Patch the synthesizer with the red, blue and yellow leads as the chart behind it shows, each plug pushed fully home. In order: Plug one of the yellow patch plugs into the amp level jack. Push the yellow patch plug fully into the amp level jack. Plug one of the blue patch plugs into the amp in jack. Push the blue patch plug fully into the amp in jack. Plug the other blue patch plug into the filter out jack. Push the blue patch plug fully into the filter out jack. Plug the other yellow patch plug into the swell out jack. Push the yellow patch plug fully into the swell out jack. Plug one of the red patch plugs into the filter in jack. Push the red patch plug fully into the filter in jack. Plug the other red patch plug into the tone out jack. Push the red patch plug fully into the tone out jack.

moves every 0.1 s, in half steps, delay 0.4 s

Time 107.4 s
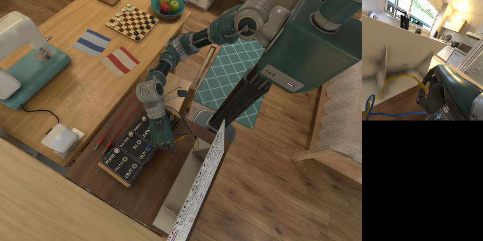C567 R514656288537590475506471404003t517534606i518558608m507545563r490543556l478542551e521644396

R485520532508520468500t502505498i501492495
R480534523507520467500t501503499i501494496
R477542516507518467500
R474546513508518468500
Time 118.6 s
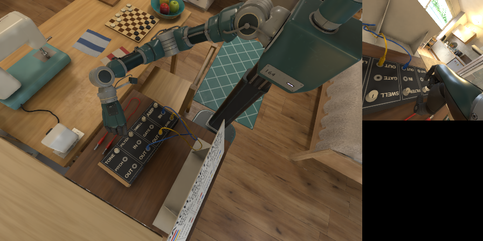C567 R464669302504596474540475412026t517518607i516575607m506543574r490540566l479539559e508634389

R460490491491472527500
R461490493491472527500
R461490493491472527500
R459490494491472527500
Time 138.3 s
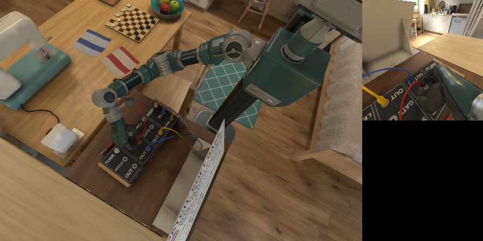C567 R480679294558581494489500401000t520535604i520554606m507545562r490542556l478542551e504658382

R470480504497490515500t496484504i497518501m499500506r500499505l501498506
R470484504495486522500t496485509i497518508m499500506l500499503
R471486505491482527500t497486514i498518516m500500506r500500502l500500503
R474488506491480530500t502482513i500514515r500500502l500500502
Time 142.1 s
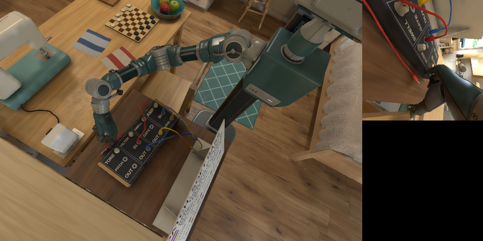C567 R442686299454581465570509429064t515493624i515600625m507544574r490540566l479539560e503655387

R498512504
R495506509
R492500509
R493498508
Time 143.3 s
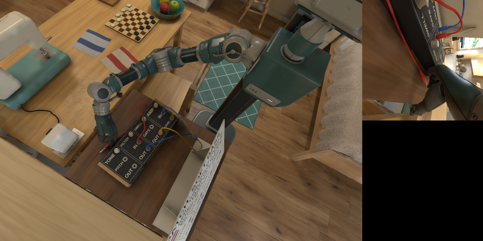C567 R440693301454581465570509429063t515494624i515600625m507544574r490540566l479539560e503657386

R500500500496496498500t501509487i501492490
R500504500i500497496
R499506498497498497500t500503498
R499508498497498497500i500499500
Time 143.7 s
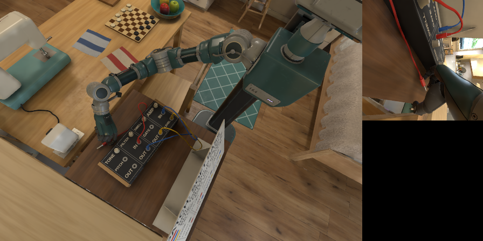C567 R440694301456582463571507430037t515510617i515581614m507544574r490540566l479539560e503657385

R497510497497496497500
R496514498
R493516498500498497500
R494518499500498497500
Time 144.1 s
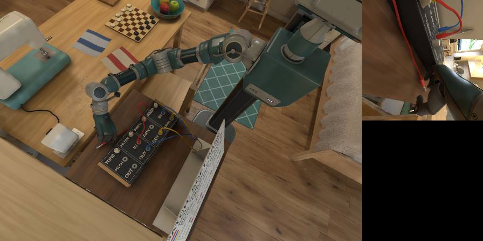C567 R439694301458582460572504431027t516518607i516576607m507544574r490540566l479539560e503657384

R495520497i499502503
R498522494500498500500i499502504
R501522492502498499500i499503505
hold
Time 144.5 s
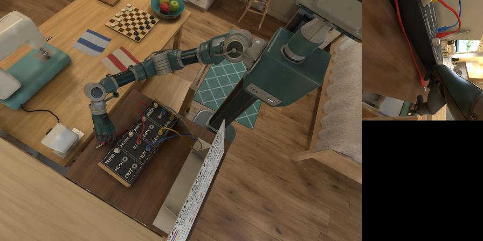C567 R438695300461582458574501433026t516518607i517574605m507544574r490540566l479539560e502657381

R503522495i499505506
Ri498506506
Ri498507507
Ri498509507
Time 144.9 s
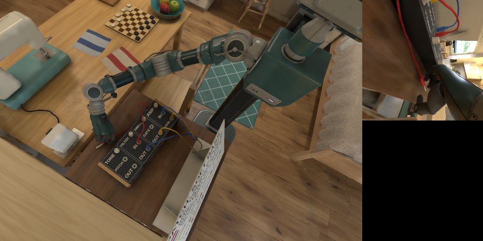C567 R438695299463582456575498434025t516518607i517572605m507544574r490540566l479539560e502657379

Ri498509507
Ri498510507
hold
Ri500501501
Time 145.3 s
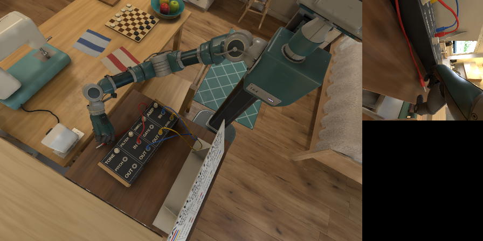C567 R438695299463582456575498434025t516518607i517572606m507544574r490540566l479539560e502657379

Ri501497499
Ri501496498
R503504500t499495503i500502501
R504502502
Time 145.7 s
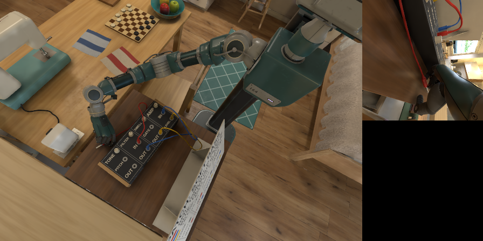C567 R438697298463582456575499434029t516518607i515581611m507544574r490540566l479539560e502657378

R506500501
R506502498t500497502i500503502
R506504498
R506506498t500497501
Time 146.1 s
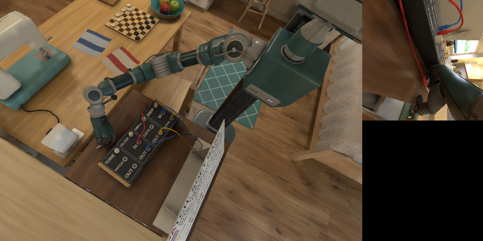C567 R438698298463582457575499434031t516516608i515580610m507544574r490540566l479539560e502657378

R504508499t500498501
R504510499500500500500
hold
hold
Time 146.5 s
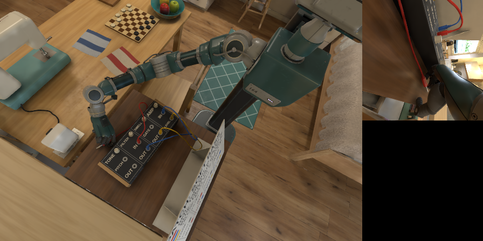C567 R438697298462582457575500434035t515513610i515581612m507544574r490540566l479539560e502658379

Rt501499501i500502500
hold
Rt502499501
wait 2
R504504499t502505497i501495497
R504500499500502500500t503511496i502489496
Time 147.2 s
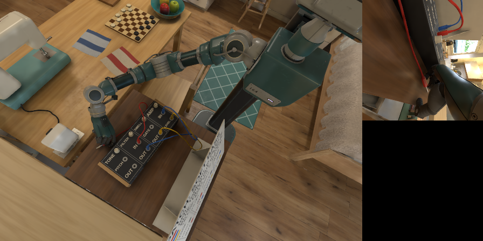C567 R438697298462582457574500433035t514512610i515581611m507544574r490540566l479539560e502658379

R506498501500506500500t501507499i501492499m500500499r500500499l500500499
R505496503500512500500t501513496i502488494m500500497r500500497l500500497
R505496506500514500500t502516494i503485493
R504498505500514500500t502517493i503485493m500500497r500500497l501500497
R504498505498512501500t502512496i502490497m500500497r500500497l501501497
R504498505498512501500t500489503i498511506m500500502r500500502l500500502
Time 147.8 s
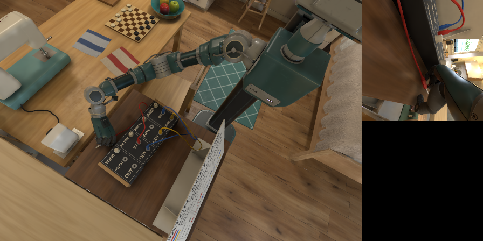C567 R439698298461582458573500431022t516521608i516572609m507544573r490540565l479539559e503659380

R504500505500508500500t500486504i497513505m500500505r499501504l499500503
hold
Rt500496501i500502500r500500502l500500502
Rt500501500i500498500
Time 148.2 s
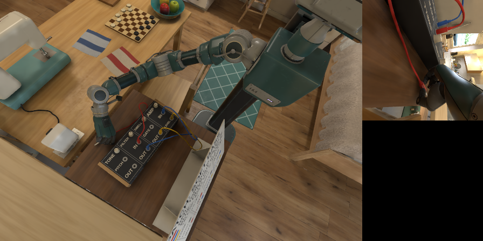C567 R439697299457582462565499424003t517535603i519561604m507544569r491540561l479540555e505660384

Rt500501500i500499500
R504498499500502500500t500505500i500495500
R506498501500504500500i501495500
R507498499500504500500i501495500
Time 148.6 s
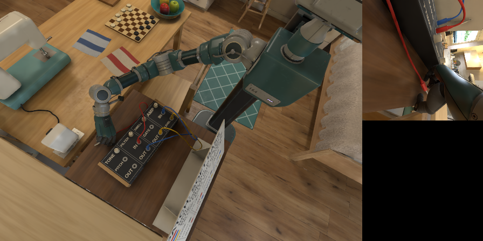C567 R439698299456582463564500423021t517522607i517572608m507544574r490541566l478539559e505660384

R507498499501504502500t500502500i501495500
R506500498500504503500i500495500
Rt500502500i500495500
Rt500503500i500495500
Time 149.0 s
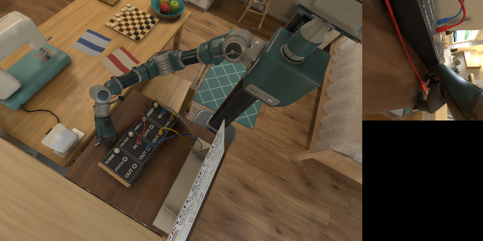C567 R439698299456582464562499422014t517526607i517567608m507544574r490540566l478539560e506660385

Rt501504500i501495500
Rt501504500i501495500
Rt500504500i501495500
Rt500501498i500497498
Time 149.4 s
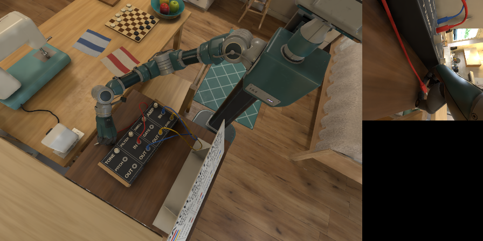C567 R440698299454582465561500420009t517529607i518561608m507544574r490540566l478539560e506661386

Rt500506496i501493495m500500497r500500497l501500498
Rt501511494i502489493
R503500500498500501500t501508496i501492496m500500497r500500497l501500497
Rt501506496i501493496m500500497r500500497
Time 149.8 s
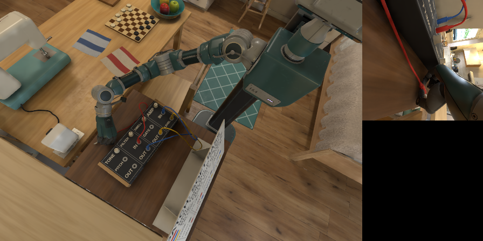C567 R440698299454582465561500420004t518532607i519557609m507544574r490540566l478539560e506661385

Rt501504497i501495497m500500497r500500497l501500497
Rt501505497i502493496m500500497r500500497
R504496499t501507496i502491495m500500497r500500497l500500498
R504490499t501508496i502490495m500500497l500500498
